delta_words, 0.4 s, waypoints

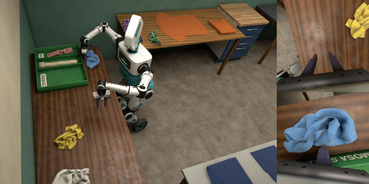R -373 1593 1814, 1 100 0, 2 0 -100, 0. L -124 1453 1102, 0 100 0, -95 0 -31, 50. Base. Camera 1606, 9 74 66, 99 -12 0

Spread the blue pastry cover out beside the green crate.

R left 1 up 28 tipaway 0 open 36 L right 0 B500500500
